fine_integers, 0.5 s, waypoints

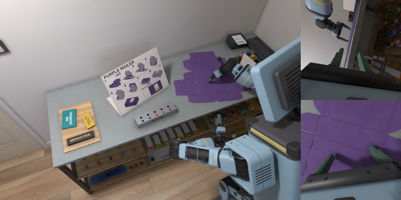R 736 -88 26, 40 9 -91, 21 -98 -1, 110. L 435 64 1, 88 -47 0, 0 -1 -100, 44. Base. Camera -79 693 1184, 56 -19 -81, -37 -93 -4
73554,-8844,2555,-30060,-3214,-6449,11000,43506,6439,126,-9398,15518,-15621,4395,0,0,0

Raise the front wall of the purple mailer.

73571,-8869,1362,-30047,-3226,-6502,11000,43484,6431,61,-9407,15536,-15606,4395,-6,-17,-1
